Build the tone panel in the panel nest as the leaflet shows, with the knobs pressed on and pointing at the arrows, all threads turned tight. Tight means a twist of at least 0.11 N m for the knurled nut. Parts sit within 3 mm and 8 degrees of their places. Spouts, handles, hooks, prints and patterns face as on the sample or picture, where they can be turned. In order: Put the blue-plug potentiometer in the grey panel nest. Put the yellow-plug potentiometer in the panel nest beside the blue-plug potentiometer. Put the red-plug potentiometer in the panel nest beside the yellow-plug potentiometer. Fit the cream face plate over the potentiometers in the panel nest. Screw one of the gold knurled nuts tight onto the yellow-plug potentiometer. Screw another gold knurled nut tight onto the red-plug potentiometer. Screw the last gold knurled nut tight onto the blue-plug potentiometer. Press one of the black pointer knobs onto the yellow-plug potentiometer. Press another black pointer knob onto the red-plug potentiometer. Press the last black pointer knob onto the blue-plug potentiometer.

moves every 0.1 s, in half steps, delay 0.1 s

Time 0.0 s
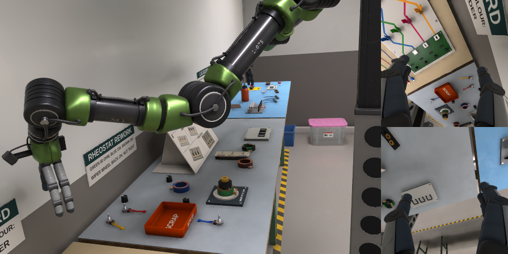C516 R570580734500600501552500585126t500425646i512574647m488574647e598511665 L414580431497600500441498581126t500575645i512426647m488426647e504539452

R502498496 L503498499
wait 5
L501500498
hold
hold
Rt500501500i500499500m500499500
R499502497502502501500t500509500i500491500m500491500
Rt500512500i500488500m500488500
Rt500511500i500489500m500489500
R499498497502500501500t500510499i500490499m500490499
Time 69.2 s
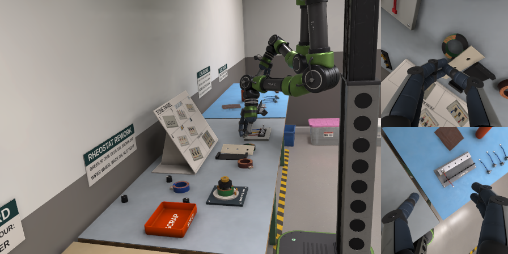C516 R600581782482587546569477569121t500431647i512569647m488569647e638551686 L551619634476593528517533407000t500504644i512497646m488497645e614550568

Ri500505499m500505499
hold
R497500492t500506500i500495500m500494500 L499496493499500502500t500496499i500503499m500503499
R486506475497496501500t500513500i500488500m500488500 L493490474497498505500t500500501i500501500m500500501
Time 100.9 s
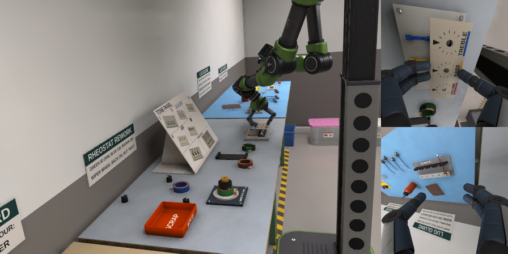C516 R600581782482587546452533419073t500454645i512544647m488544646e647549668 L581626683511599495594488469045t500531629i512469631m488469631e590540617

hold
hold
hold
L497508501501498498500
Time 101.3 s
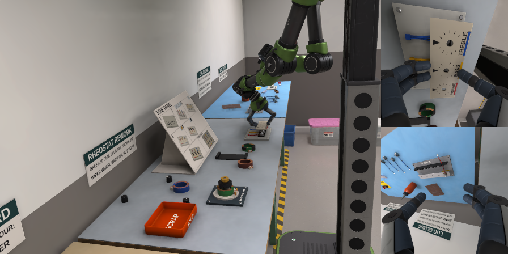C516 R600581782482587546452533419073t500454645i512544647m488544646e647549668 L581626683511599495595488470045t500531629i512469630m488469631e590540617

L495514502
L496522500501496498500
L498522499
L501526498
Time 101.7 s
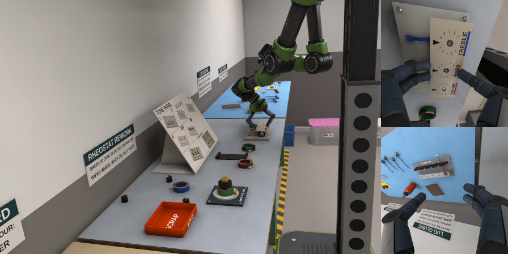C516 R600581782482587546452533419073t500454645i512544647m488544646e647549668 L581629683512599496595487471045t500531629i512469630m488469631e589539619

L501524498500500500500
L501520498
L502516496
hold
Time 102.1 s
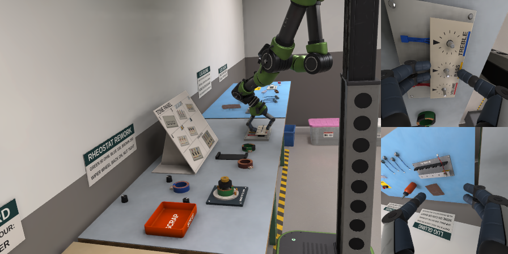C516 R600581782482587546452533419073t500454645i512544647m488544646e647549668 L581633683512599495595487471045t500531629i512469630m488469631e587537622

L501502498
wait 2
Rt500499500i500501500
Rt500495501i500505500m500505501
Rt500486502i500514501m500514502
Rt500478502i500523501m500519502
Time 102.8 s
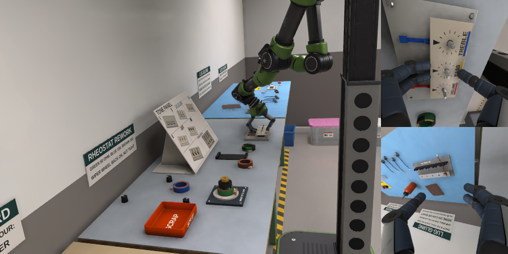C516 R600581782482587546452533419075t500453645i512546647m488545647e647549668 L581633683512599496595487471045t500531629i512469630m488469631e587536623

Rt500479500i500523499m500524499
Rt500484498i500516498
hold
hold
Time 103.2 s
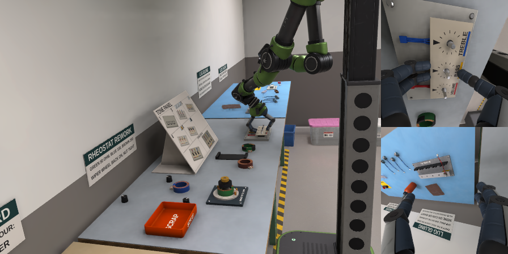C516 R600581782482587546452533419125t500429647i512571647m488571647e647549668 L581633683512599496595487471045t500531629i512469630m488469631e587536623

hold
R483506485499492497500t500504500i500495500m500496500 Lt500495498i500504499m500503500
R462518469497482496500t500512500i500487500m500488500 L504498497t500498499i500501500m500501500
R433532451496470494500t500512500i500488500 Lt500501500i500499500m500499500
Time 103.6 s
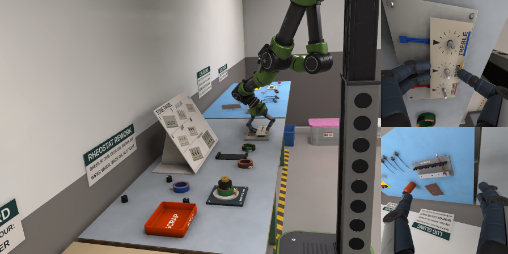C516 R598583780481587545455533417120t500430646i512567647m488568647e648549668 L581633683512599496595487471045t500531629i512469630m488469631e587536623

R415542437496462494500t500511500i500489500m500490500 L504494497t500502502i500498502m500498502
R401548425497456492500t500511500i500488500m500490500 L501472498t500503504i500496504m500496504
R397552419499452493500t500511500i500488500m500489500 L499450493502500501500t500504505i500496505m500496505
R402548419500454496500t500511500i500488500m500489500 L489444470510500507500
